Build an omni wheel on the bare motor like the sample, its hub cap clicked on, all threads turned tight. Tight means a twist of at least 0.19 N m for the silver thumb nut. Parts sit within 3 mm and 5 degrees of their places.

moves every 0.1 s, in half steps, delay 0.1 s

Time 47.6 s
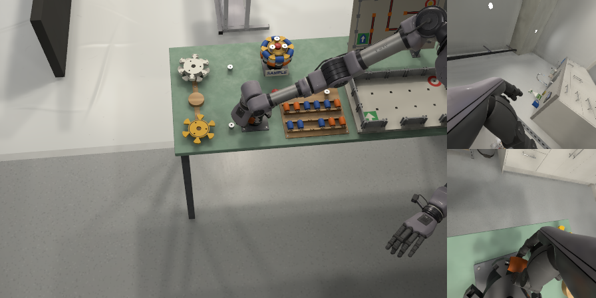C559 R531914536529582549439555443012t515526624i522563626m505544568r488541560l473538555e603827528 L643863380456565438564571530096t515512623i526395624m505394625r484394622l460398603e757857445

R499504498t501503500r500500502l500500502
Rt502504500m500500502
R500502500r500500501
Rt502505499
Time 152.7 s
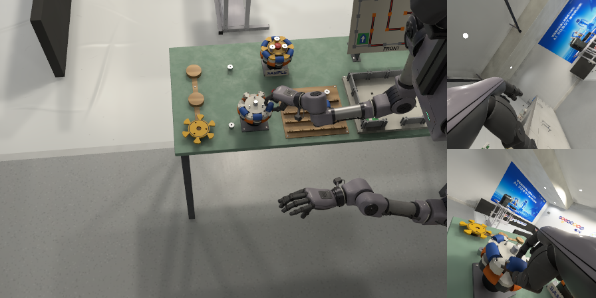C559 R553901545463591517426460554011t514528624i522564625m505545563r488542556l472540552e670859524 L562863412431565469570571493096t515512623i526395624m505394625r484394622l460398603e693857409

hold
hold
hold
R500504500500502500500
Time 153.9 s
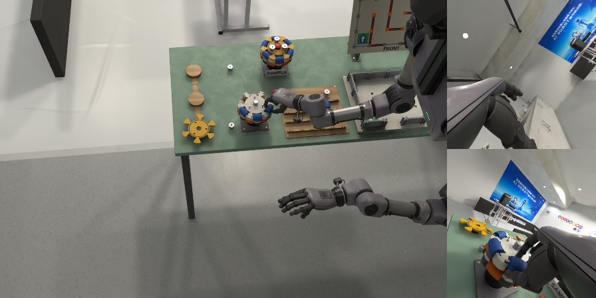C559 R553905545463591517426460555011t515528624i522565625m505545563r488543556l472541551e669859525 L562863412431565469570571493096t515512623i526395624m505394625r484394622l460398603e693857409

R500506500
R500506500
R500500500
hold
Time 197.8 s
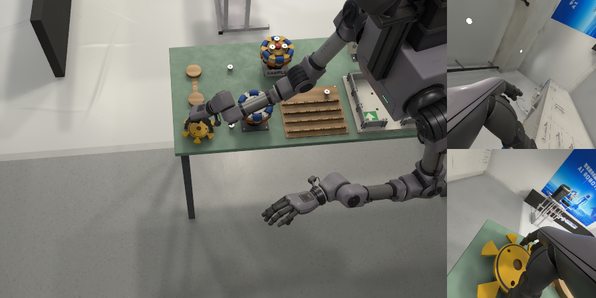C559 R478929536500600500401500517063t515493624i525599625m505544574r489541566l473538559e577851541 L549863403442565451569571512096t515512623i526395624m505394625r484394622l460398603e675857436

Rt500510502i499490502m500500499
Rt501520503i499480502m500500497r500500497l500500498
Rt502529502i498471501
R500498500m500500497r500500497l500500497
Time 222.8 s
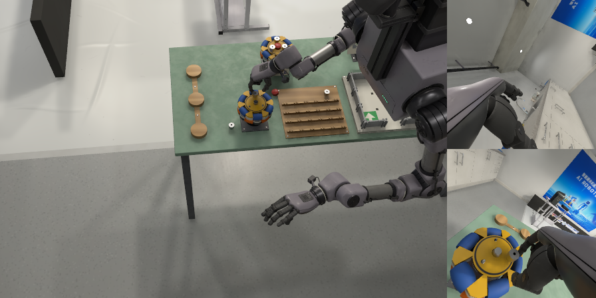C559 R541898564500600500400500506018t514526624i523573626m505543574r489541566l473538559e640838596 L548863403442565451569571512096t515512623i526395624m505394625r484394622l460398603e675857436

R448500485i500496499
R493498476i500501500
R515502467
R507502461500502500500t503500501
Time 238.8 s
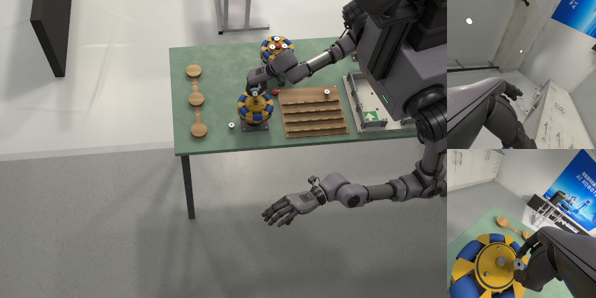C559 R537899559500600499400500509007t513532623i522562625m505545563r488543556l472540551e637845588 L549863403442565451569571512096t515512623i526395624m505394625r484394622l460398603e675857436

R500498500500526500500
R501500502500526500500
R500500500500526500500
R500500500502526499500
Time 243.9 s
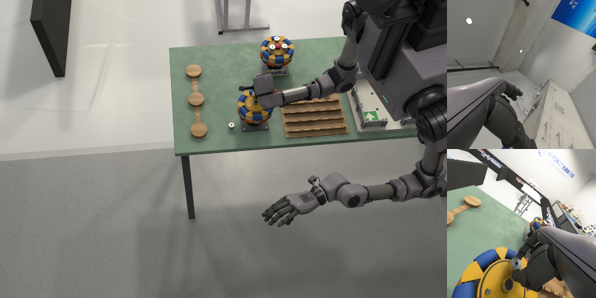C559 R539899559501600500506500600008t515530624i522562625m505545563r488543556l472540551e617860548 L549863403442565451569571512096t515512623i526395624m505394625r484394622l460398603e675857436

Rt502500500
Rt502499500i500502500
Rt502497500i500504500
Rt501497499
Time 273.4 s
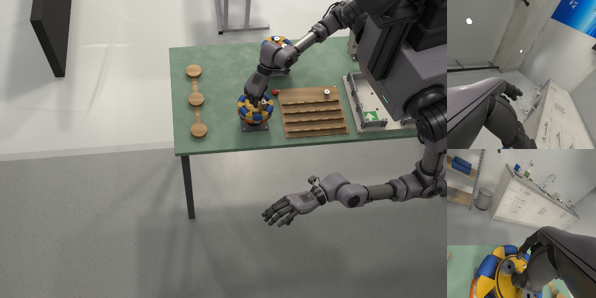C559 R539898546500600499445499417014t514525624i522565624m505543574r489540566l473538560e621834606 L548863402442565451569571512096t515512623i526395624m505394625r484394622l460398603e675857436

R537500487t503500501
R521500466499502498500t503501500
R510500470t504504500
R519498512t503506499
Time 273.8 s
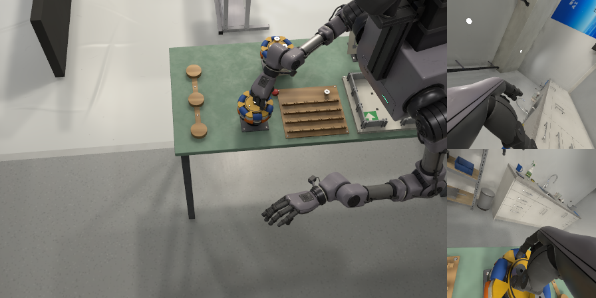C559 R545898544500600500445500417020t514521625i522567625m505543574r489540566l473538560e627836603 L549863403442565451569571512096t515512623i526395624m505394625r484394622l460398603e675857436

R532498556t501507499
R513498553t500503499
R483500518t498500500
R463500501498502501500
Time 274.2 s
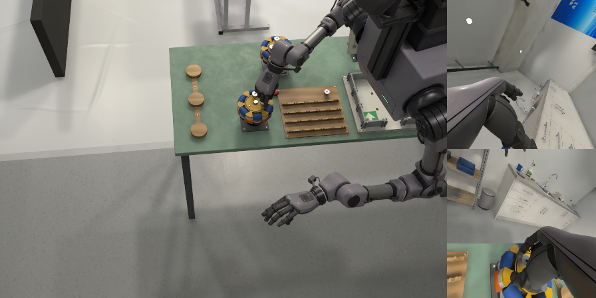C559 R549898550501600500444501417014t517527624i522568626m505543574r489540566l473538560e626826613 L549863404442565452569571513096t515512623i526395624m505394625r484394622l460398603e675857436

R459498518t499498500
R475498536
R488500531t500499500i500494499
R479504489i499492499
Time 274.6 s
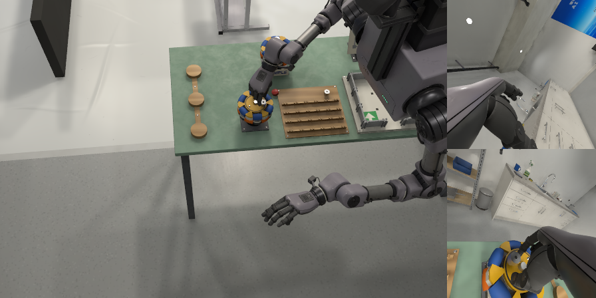C559 R543898552500600499444499417018t515525624i523573626m505543574r489540566l473538560e620824615 L548863403442565451569571512096t515512623i526395624m505394625r484394622l460398603e675857436

R468506447i499491499
R487502445i500497499
R517498478i500501500
R536500497
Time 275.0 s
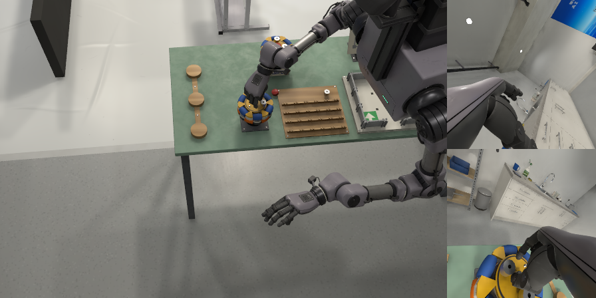C559 R539899546500600499444499417015t514524624i522565625m505543574r489540566l473538560e621834606 L548863403442565451569571512096t515512623i526395624m505394625r484394622l460398603e675857436

R536502485500502500500t503502500i500502501
R520500467
R510500470t502505500
R519498512
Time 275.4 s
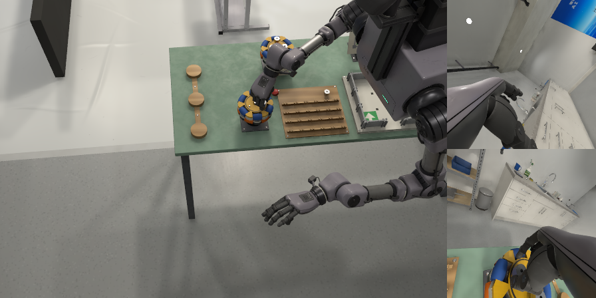C559 R545899544500600500443500418020t515521625i522567626m505543574r489540566l473538560e628836603 L549863403442565451569571512096t515512623i526395624m505394625r484394622l460398603e675857436

R533498555t500507499
R514498554t500503499
R484500519t499500500
R463500501t499498500
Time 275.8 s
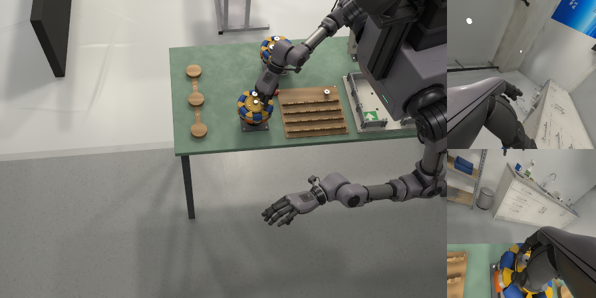C559 R550898550500600500443500418013t516528624i522568626m505543574r489540566l473538560e627826612 L549864404442565452569571513096t515512623i526395624m505394625r484394622l460398603e675857436

R458498516501502502500
R472498536i500498499
R489502532
R480504491i499493498
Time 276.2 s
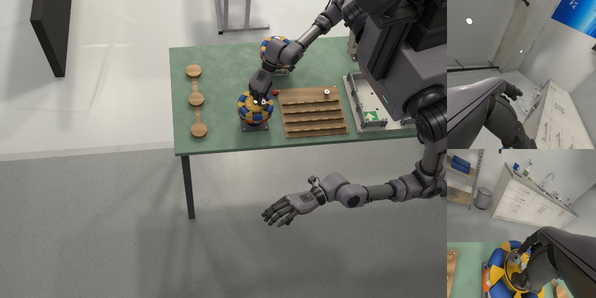C559 R543898552500600499443499418018t515526624i523573627m505543574r489540566l473538560e621824614 L548863403442565451569571512096t515512623i526395624m505394625r484394622l460398603e675857436

R466504448i499492498
R486502446i500496499
R517500478i500500501
R537500499i500502501
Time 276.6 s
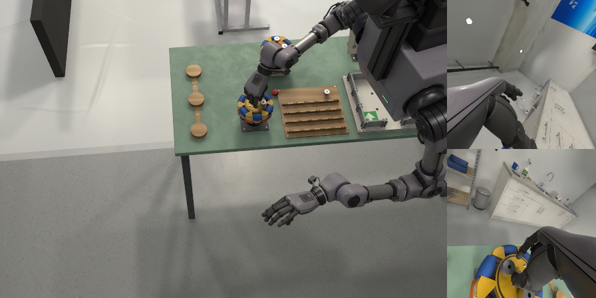C559 R539899546500600499442499418014t514525624i522565625m505543574r489540566l473538560e622835605 L548863403442565451569571512096t515512623i526395624m505394625r484394622l460398603e675857436

R538500486500502500500
R522500468t504501500
R512500469t505503500
R521500511t504506500
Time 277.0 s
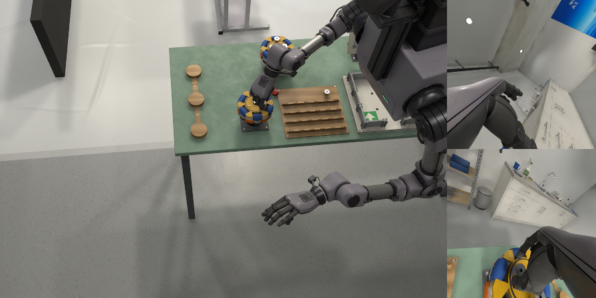C559 R545899544500600500442500419020t513521625i522567626m505543574r489540566l473538560e628837602 L549863403442565451569571512096t515512623i526395624m505394625r484394622l460398603e675857436

R533498555t502507499
R516498553t500503500
R483498518t499500500
R461500501500502500500t498499500
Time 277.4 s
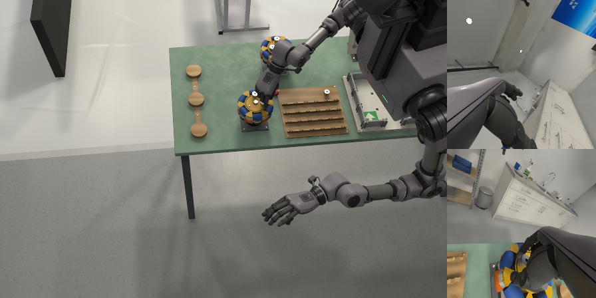C559 R550898550500600500442500419014t517527624i522568626m505543574r489540566l473538560e628826612 L549864404442565452569571513096t515512623i526395624m505394625r484394622l460398603e675857436

R458498519
R474500534t499499500
R494502536i500495499
R503502524i499493499
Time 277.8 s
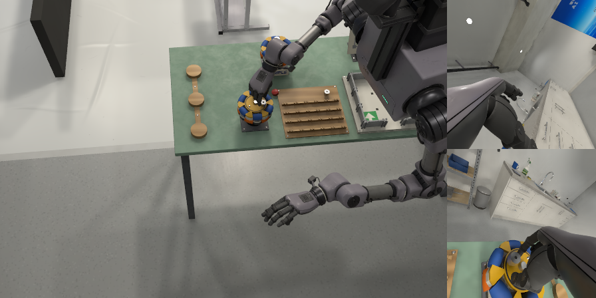C559 R543898552500600500441500419017t515526624i523573626m505543574r489540566l473538560e622825614 L548863403442565451569571512096t515512623i526395624m505394625r484394622l460398603e675857436

R503502512i499492499
Ri499492498
Ri499494498
hold
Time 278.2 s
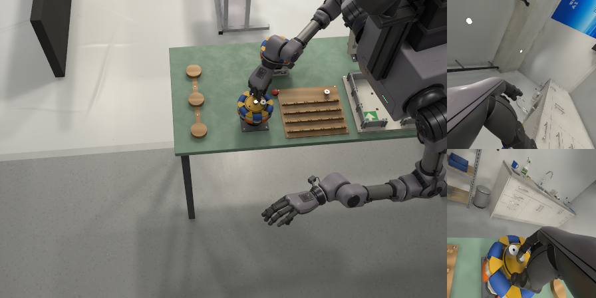C559 R543898555500600500441500419016t515525624i522568626m505543574r489540566l473538560e620821617 L548863403442565451569571512096t515512623i526395624m505394625r484394622l460398603e675857436

hold
Ri500498500
Ri500499501
Ri500500501
Ri500501501
Ri500502500
hold
Ri500503500
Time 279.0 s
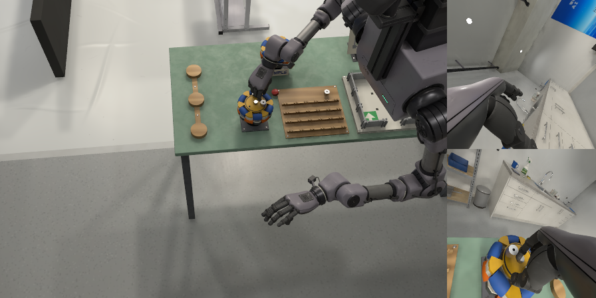C559 R543898556500600500441500419014t515525624i522565625m505543574r489540566l473538560e620820617 L548863403442565451569571512096t515512623i526395624m505394625r484394622l460398603e675857436

hold
Ri500503501
Ri500504501
hold
hold
Ri500504501
Ri500505501
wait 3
Ri500504500
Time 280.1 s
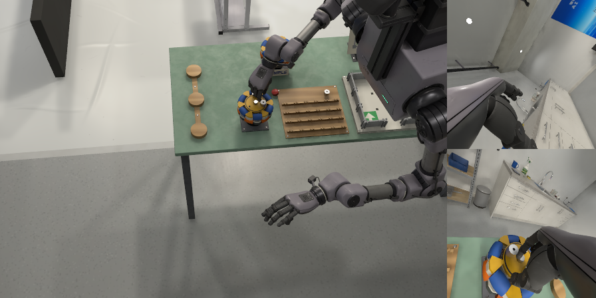C559 R543898556500600500441500419015t515525624i522568626m505543574r489540566l473538560e620820617 L548863403442565451569571512096t515512623i526395624m505394625r484394622l460398603e675857436

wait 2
Ri500502500
hold
R495500489i500501500
R476502456
R468504435
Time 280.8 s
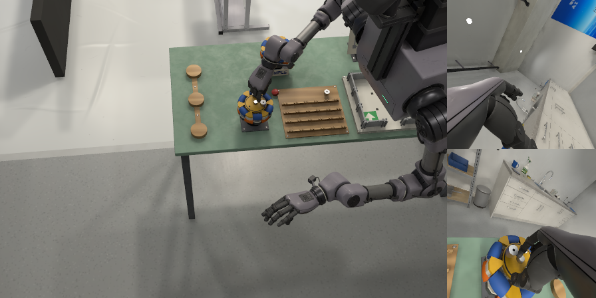C559 R542899555500600500441500419016t515525624i523570626m505543574r489540566l473538560e620822616 L548863403442565451569571512096t515512623i526395624m505394625r484394622l460398603e675857436

R491502451i500499500
R521498485i500498500
R536498494
R534502479t503501500i500498500
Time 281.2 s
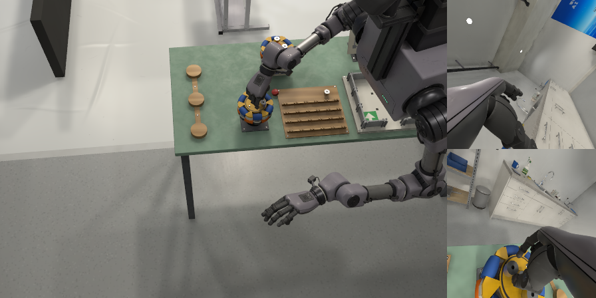C559 R542899547500600500441500419017t513524624i522569626m505543574r489540566l473538560e624835605 L548863404442565451569571513096t515512623i526395624m505394625r484394622l460398603e675857436

R519502465i500499500
R509500476498502501500t503505499
R522498521t503507499
R532498556t501507499
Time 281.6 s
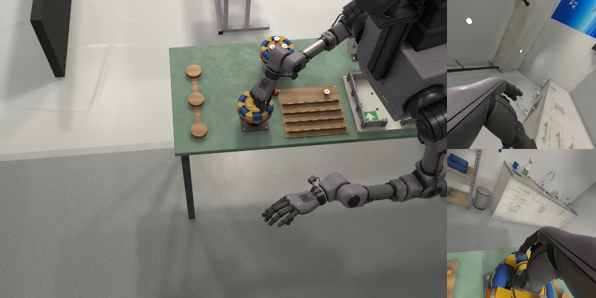C559 R546899542499600499441499420018t516522625i522568626m505543574r489540566l473538560e630839599 L549863403442565451569571512096t515512623i526395624m505394625r484394622l460398603e675857436

R510498548
R478500514t499499500
R461500505
R461498521t499498500
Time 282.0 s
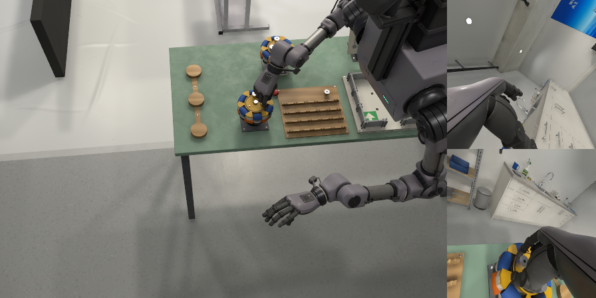C559 R547899549500600499441499419015t516527624i522569626m505543574r489540566l473538560e627828611 L549863403442565451569571512096t515512623i526395624m505394625r484394622l460398603e675857436

R481500526502502499500i500496499
R495502519
R504502514i499493499
R504502514i499492499
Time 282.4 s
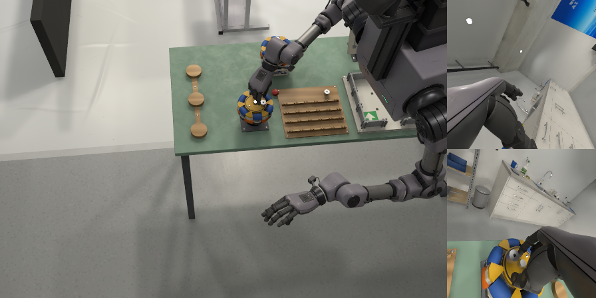C559 R543898553500600499440499420018t515525624i523572626m505543574r489540566l473538560e622825614 L548863403442565451569571512096t515512623i526395624m505394625r484394622l460398603e675857436

R505502516
R498502504i499491498
R477504467i499491498
R467504438
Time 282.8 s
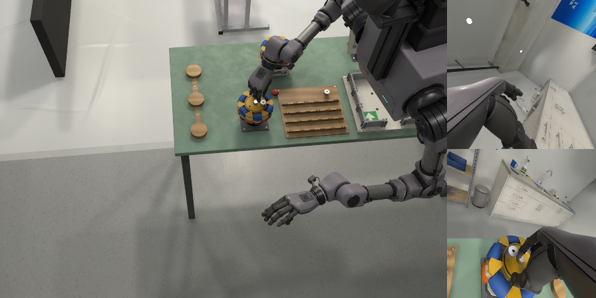C559 R542899554500600500440500420014t515525624i522566625m505543574r489540566l473538560e621822616 L548863403442565451569571512096t515512623i526395624m505394625r484394622l460398603e675857436

R491502451i500501500
R521498485i500504501
R537500496i500505501
R532502480500502500500t502502500
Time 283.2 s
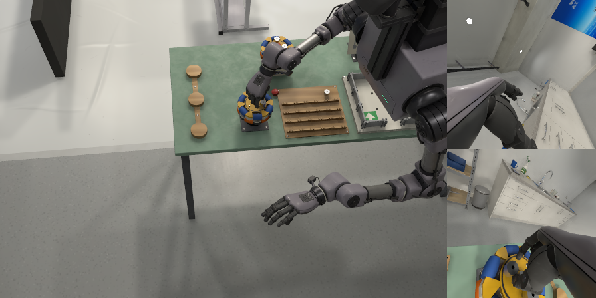C559 R542899547500600500440500420016t513524624i522565625m505543574r489540566l473538560e624835605 L548863404442565451569571513096t515512623i526395624m505394625r484394622l460398603e675857436

R516500465t502503500
R509498476
R524498520t503507499
R533498555t501508499
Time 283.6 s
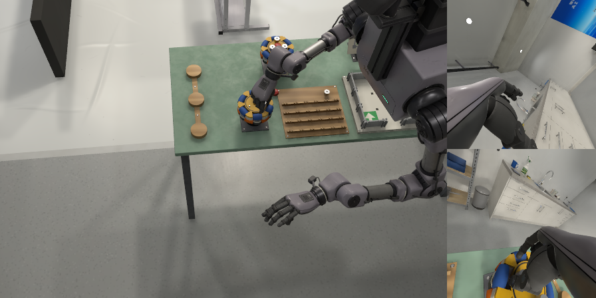C559 R546899542500600500439500420019t515522625i522567625m505543574r489540566l473538560e630839599 L549863403442565451569571512096t515512623i526395624m505394625r484394622l460398603e675857436

R511498545t500503500
R479500515t499500500
R460500508t499498500
R461498521501502502500
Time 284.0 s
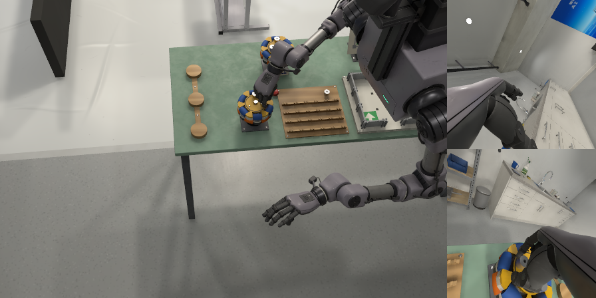C559 R547899549500600499440499420014t516527624i522569626m505543574r489540566l473538560e628828610 L549863403442565451569571512096t515512623i526395624m505394625r484394622l460398603e675857436

R480500524
R497502518i500494499
R504502514
R504502514i500493499
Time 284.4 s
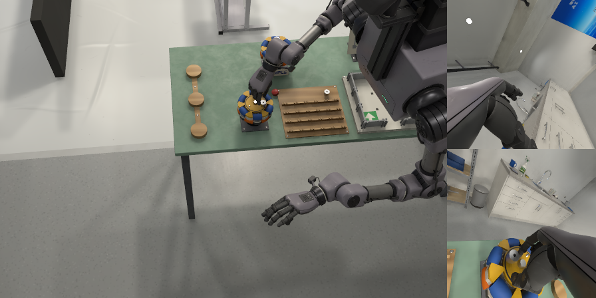C559 R543899553499600500439499421017t515525624i523571626m505543574r489540566l473538560e623826613 L548863403442565451569571512096t515512623i526395624m505394625r484394622l460398603e675857436

R504502514
R498502504i499492499
R477504470i499492498
R466504441
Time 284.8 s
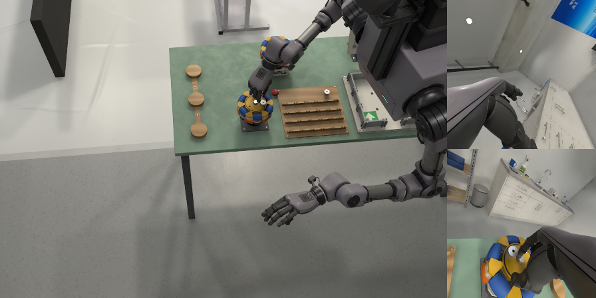C559 R542899554499600500439500421015t515525624i522567626m505543574r489540566l473538560e621823615 L548863403442565451569571512096t515512623i526395624m505394625r484394622l460398603e675857436

R489500451i500501500
R520498483i500504501
R537500496
R532502480499502498500
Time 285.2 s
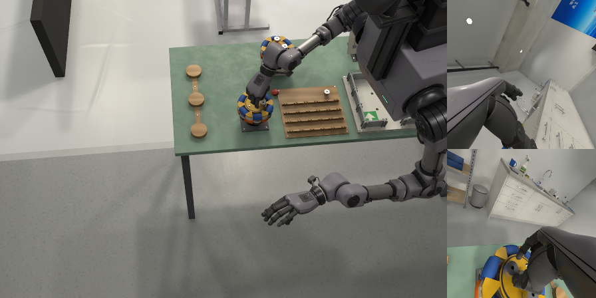C559 R541899547499600500439500421015t513524624i522566625m505543574r489540566l473538560e625835604 L548863404442565451569571513096t515512623i526395624m505394625r484394622l460398603e675857436

R516500465t503502500i500501500
R507498470
R513498499t503507500
R516498526t502508499
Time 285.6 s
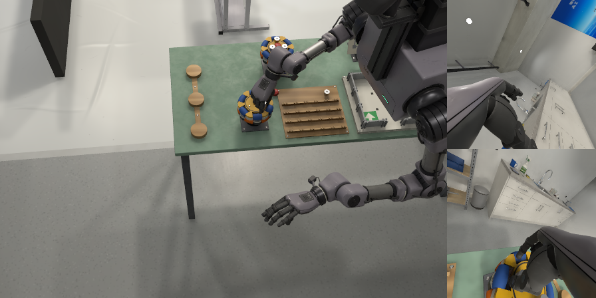C559 R545899542500600500438500421019t516521625i522567625m505543574r489540566l473538560e630840598 L549863403442565451569571512096t515512623i526395624m505394625r484394622l460398603e675857436

R497498537t500505499
R480500529t499500500
R480500512
hold
